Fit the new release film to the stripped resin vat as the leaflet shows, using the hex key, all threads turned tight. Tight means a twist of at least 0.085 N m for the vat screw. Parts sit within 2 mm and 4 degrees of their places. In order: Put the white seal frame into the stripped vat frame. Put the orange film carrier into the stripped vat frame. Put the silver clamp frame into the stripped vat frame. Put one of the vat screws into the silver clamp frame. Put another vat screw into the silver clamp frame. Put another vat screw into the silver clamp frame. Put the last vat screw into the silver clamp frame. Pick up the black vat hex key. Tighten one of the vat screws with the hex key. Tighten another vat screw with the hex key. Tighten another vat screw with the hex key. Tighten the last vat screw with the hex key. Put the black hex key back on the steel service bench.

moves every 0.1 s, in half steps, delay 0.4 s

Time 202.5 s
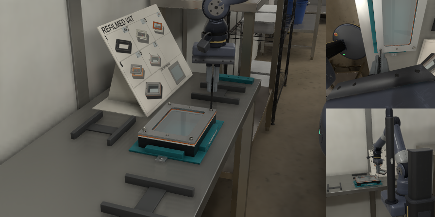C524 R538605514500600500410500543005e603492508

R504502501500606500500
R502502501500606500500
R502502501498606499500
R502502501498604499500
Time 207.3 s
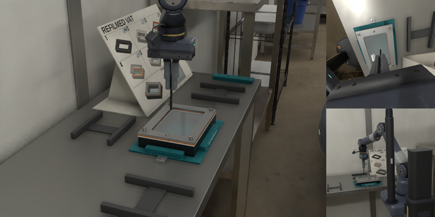C524 R507596493500600500400500508005e585504499

R468508477500398500500
R466512476502402501500
R473514481499426502500
R480516485499452502500
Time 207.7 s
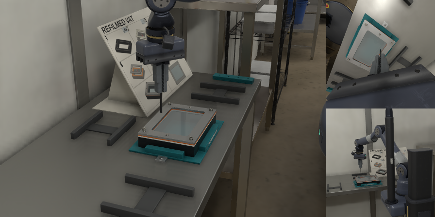C524 R501597489500600500424500435005e580509497

R487514489499472502500
R494508494500486500500
R498500499500494500500
hold
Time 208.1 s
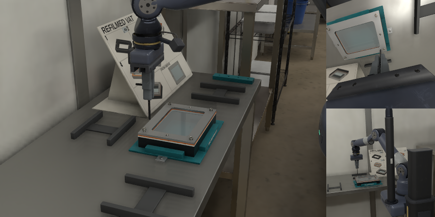C524 R493600484500600500477500403005e574516494

hold
hold
R501504503
R499508504
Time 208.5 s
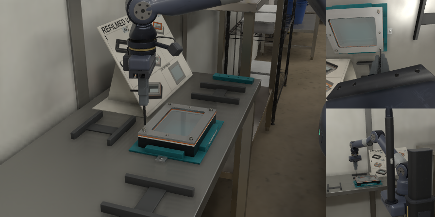C524 R492601483500600500487500401005e573518494

R499508504500498500500
R501504503
R504506501
R504510501499508502500
R501506503499544502500
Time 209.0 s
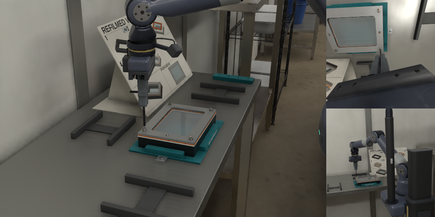C524 R491603483500600500488500401005e572519494

R501500503500582500500
R503500503500598500500
R503500503500602500500
R503500503500602500500
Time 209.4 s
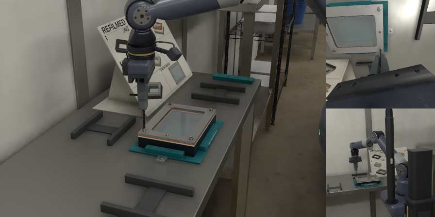C524 R491605483500600500481500402005e572519494

R503500503500602500500
R503500503500602500500
R503500503500604500500
R504500501500604500500
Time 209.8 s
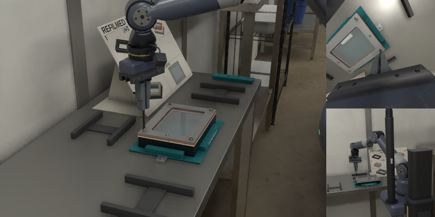C524 R491605483500600500420500440005e571519494

R504500501500602500500
R504500501500602500500
R504500501500604500500
R504500501500602500500
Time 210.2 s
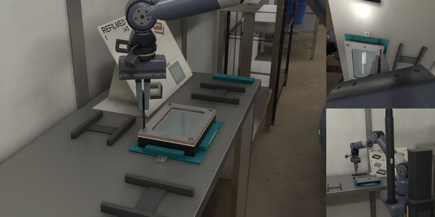C524 R492605483500600500401500514005e572519494

R504500501500602500500
R504500501500604500500
R502500501500604500500
R502500501500602500500
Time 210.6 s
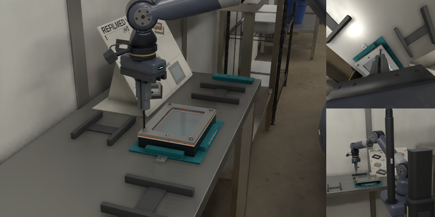C524 R492605483500600500439500579005e572518494

R502500501500602500500
R502500501500602500500
R502500501500602500500
R502500501500604500500
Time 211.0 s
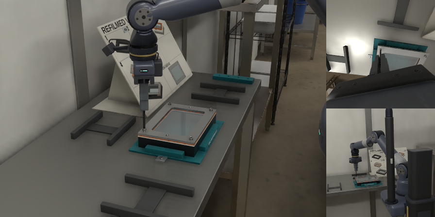C524 R492605483500600500522500597005e572518494

R502500501500604500500
R502500501500604500500
R502500501500602500500
R501500503499604502500
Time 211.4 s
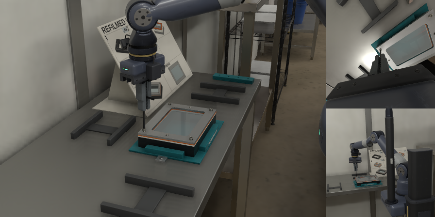C524 R492605483500600500578500562005e572519494

R501500503497602501500
R501500503498604499500
R501500503500602500500
R501500503500602500500
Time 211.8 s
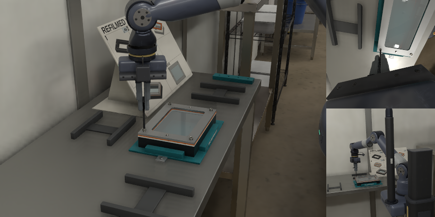C524 R491605482500600500599500489005e572519494

R501500503500594500500
R501500503500560500500
hold
hold
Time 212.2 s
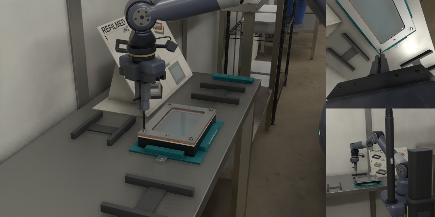C524 R491605483500600500562500422005e571519494

hold
R502488501500488500500
R502480501502472501500
R502482501501438503500
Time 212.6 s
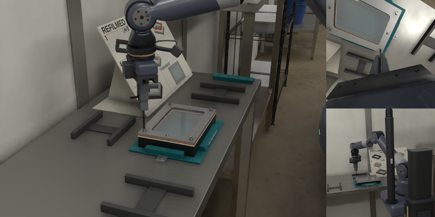C524 R491605483500600500530500405005e571519494

R504492499500408500500
R504496501500394500500
R504498501500390500500
R504498501500390500500
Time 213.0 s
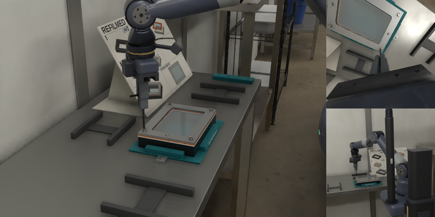C524 R491603483500600500545500411005e572518494

R504498501500390500500
R504498501500392500500
R504498501500392500500
R504498501500390500500
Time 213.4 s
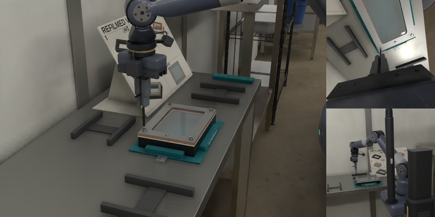C524 R491603483500600500598500480005e572518494

R504498501500392500500
R503498503500392500500
R503498503500390500500
R503496503500390500500
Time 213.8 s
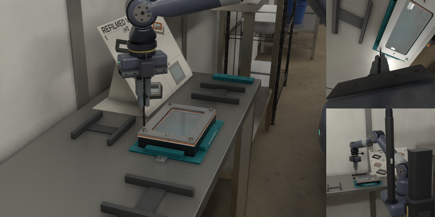C524 R492603483500600500587500550005e572518494

R503496503500392500500
R503498503500390500500
R503498503500390500500
R503498503500390500500
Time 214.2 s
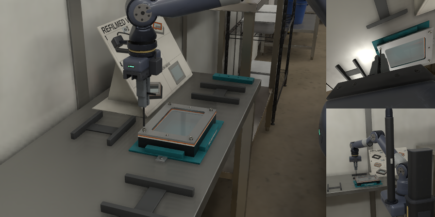C524 R492603483500600500512500599005e572518494

R501498503501392503500
R502498501501392503500
R502498501500390500500
R501498503500390500500
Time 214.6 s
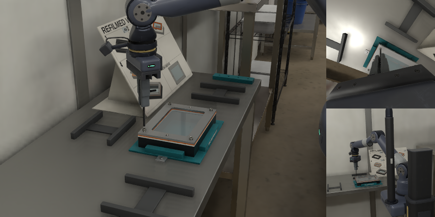C524 R492603483501600500443500582005e572518494

R501498503500392500500
R502496501500390500500
R502498501500394500500
R502498501499418502500
